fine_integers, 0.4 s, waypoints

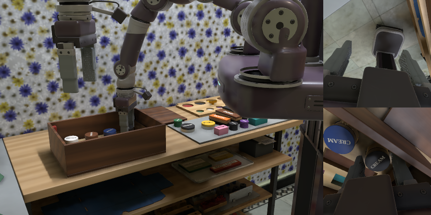R 476 -272 54, 0 0 -100, -11 -99 0, 53. L 441 216 338, 0 0 -100, 0 -100 0, 94. Camera 177 853 484, 14 -95 -29, -99 -14 -1
47551,-27232,5394,31347,-1753,-4,5275,44134,21553,33848,-31405,1,30,9400

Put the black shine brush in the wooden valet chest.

45817,-28497,14006,31316,-2163,37,5275,44154,21560,33835,-31406,-18,31,9400
